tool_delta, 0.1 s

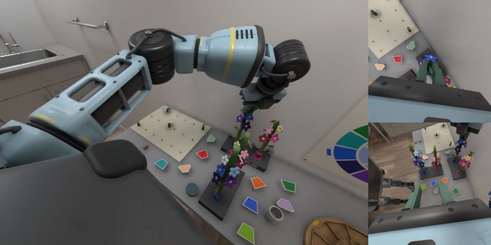R 306 192 100, -54 73 41, 61 0 79, 42. L 230 306 402, -3 94 35, 100 0 9, 13. Base. Head 44 42. Camera 522, 0 67 74, 100 0 0

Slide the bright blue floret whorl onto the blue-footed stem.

R500500500500500500500 L500500500500500500520 B500500500
